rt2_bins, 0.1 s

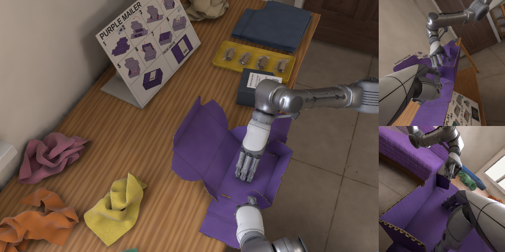R 683 -35 796, 1 4 -100, 2 100 4, 104, tips 9 -12 132, 25 113 135, 6 113 136, -11 113 132. L 630 166 803, 16 -29 -94, -45 82 -34, 0, tips 27 -85 102, 30 -119 131, 5 -43 71, -11 -41 63. Base. Camera 558 685 1832, 28 -58 -77, -90 -43 -1

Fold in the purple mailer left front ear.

0 128 128 128 128 128 128 26 128 128 128 128 128 128 128 128 128 128 128 128 128 128 128 128 128 128 255 128 128 128 128 128 128 128 128 128 128 128 128 128 128 128
